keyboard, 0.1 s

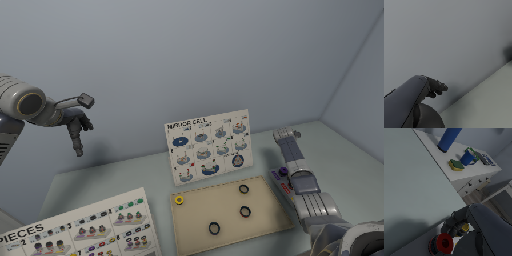R 457 650 428, 1 100 0, 70 -1 -72, 29, tips 15 23 125, 25 66 126, 6 68 125, -10 43 56, -22 41 51. L -332 352 382, 0 100 0, 24 0 -97, 96, tips 15 12 123, 21 -106 124, 4 -106 125, -13 -107 122, -28 -104 102. Base. Camera 717, 0 63 78, 100 0 0

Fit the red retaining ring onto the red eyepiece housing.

R> a1 r1 s1 e5 x15
